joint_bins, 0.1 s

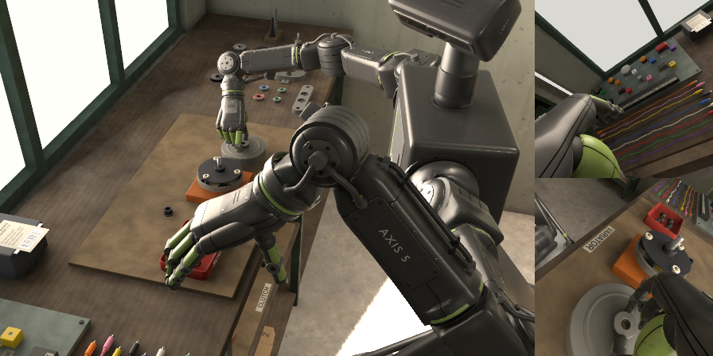R joints 67 57 -79 49 122 -89 -98, 450 -432 47, -16 0 -99, 4 100 -1, 14, tips 17 27 106, 17 66 108, 7 45 62, -10 43 56, -22 42 51. L joints 33 101 15 106 103 -97 19, 327 440 457, 0 0 -100, -100 0 0, 96, tips 15 12 123, 21 -106 124, 4 -106 125, -13 -107 122, -28 -104 102. Torso joints 399. Base. Camera 227 951 976, 9 -80 -59, -99 -12 1

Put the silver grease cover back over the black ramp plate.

132 131 130 135 127 126 134 0 128 128 128 128 128 128 128 128 128 128 128 128 128 128 128 128 128 128 128 128 128 128 255 128 128 128 128 128 128 128 128 128 128 128 128 128 128 128 128 128 128 128
